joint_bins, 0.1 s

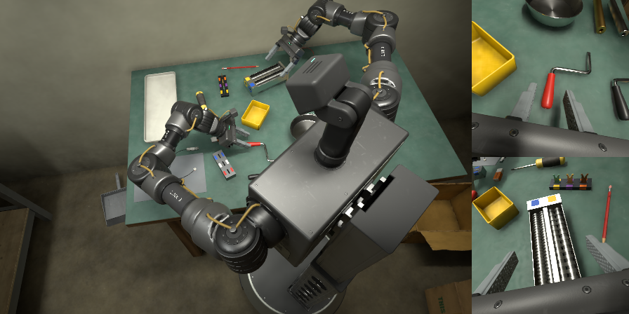R joints 77 64 -84 75 -60 38 -147, 560 -421 83, 20 70 -68, 96 -27 0, 106. L joints 71 9 -81 86 -68 19 -144, 403 -84 45, -47 -55 -69, -76 65 0, 42. Torso joints 731. Base. Camera -71 366 1059, 38 -32 -87, -70 -71 -5

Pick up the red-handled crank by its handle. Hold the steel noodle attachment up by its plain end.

127 128 128 128 129 128 128 246 128 128 128 128 128 128 128 98 128 128 128 128
